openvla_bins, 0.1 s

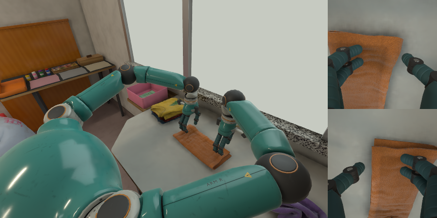R 258 160 708, 6 82 57, -70 44 -56, 57, tips 0 -37 145, 12 37 147, -12 37 147. L 136 86 847, 8 83 56, 76 -41 50, 63, tips 0 40 146, 12 -39 147, -12 -39 146. Base. Camera 598, -8 -83 -56

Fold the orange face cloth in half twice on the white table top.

127 128 126 128 119 122 105 128 131 128 128 126 128 128 126 128 127 124 126 128 128 128 123 128 128 128 128 128 128 128 128 128 128 128 128
